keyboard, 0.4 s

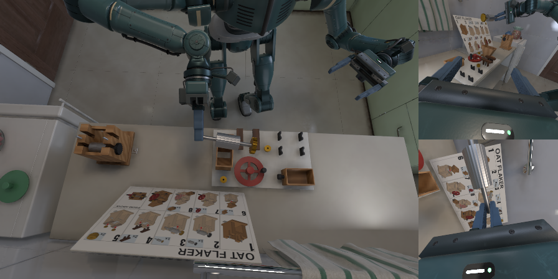R -36 453 145, 0 37 -93, 0 -93 -37, 9. L 422 548 349, -87 7 -48, -47 10 87, 110. Base. Camera 739, -2 96 29, 100 2 0

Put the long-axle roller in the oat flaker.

R> a91 r18 s8 x9
